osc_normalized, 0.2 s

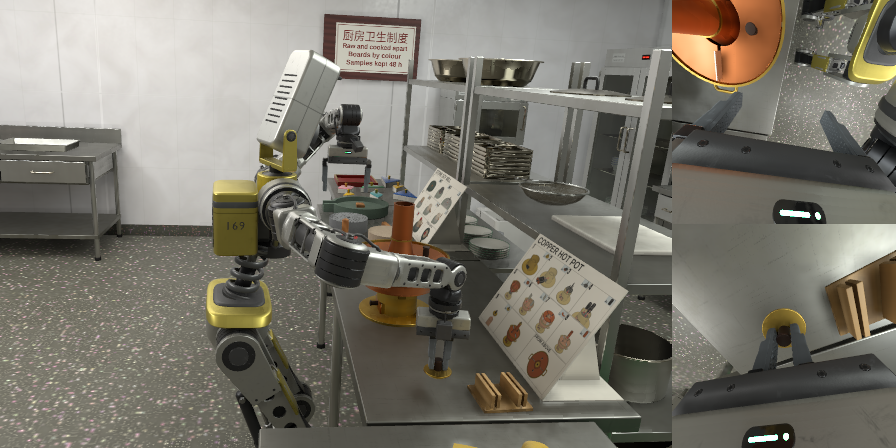R 363 -401 74, 0 0 -100, 96 -29 0, 19. L 253 133 353, -1 0 -100, -99 11 1, 110. Base. Camera -99 -1443 690, 20 94 -27, 98 -19 5

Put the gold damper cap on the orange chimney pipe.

[0.020, 0.240, 0.209, 0.005, -0.001, 0.021, 1.00, 0.000, 0.000, 0.000, 0.000, 0.000, 0.000, -0.99, 0.000, 0.000, 0.000]
